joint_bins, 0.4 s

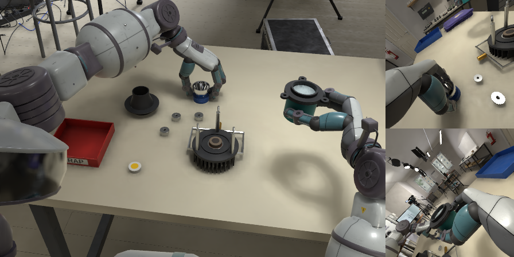R joints 42 28 33 124 -116 65 -118, 684 -424 185, 56 80 -21, 82 -58 0, 57, tips 26 18 153, 29 96 154, 5 96 154. L joints 119 -5 -78 27 109 -71 -63, 940 -189 24, 0 0 -100, -1 100 0, 45, tips 21 -25 153, 30 -92 155, 6 -87 154. Torso joints 291. Base. Camera -39 -234 746, 75 5 -66, 7 -100 0

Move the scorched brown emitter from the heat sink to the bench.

128 128 128 128 128 128 128 91 127 128 129 128 128 128 128 128 128 134 128 132 129 127 123 132 125 128 131 128 128 125 128 128 122 129 128 128 128 128
